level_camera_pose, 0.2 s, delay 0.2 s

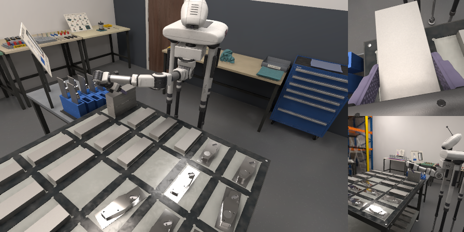R -333 665 1206, 40 71 58, 83 -1 -56, 75. Base. Camera 820, 4 58 81, 100 -6 0
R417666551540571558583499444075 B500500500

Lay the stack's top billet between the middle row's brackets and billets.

R417658551540571558583499444065
